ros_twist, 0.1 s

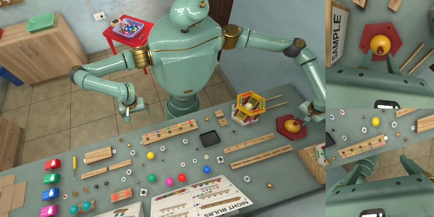R 338 -319 309, -1 0 -100, 0 -100 0, 110. L 487 564 105, 1 0 -100, -96 -29 -1, 40. Base. Camera 767 -185 1042, -51 0 -86, 19 98 -11

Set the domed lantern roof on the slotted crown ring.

right_twist: {linear: {x: 0.000, y: 0.000, z: 0.000}, angular: {x: 0.00, y: 0.00, z: 0.00}}
right_gripper: {position: 0.110}
left_twist: {linear: {x: -0.006, y: 0.001, z: -0.098}, angular: {x: 0.00, y: 0.00, z: 0.00}}
left_gripper: {position: 0.040}
cmd_vel: {linear: {x: 0.000, y: 0.000}, angular: {z: 0.00}}
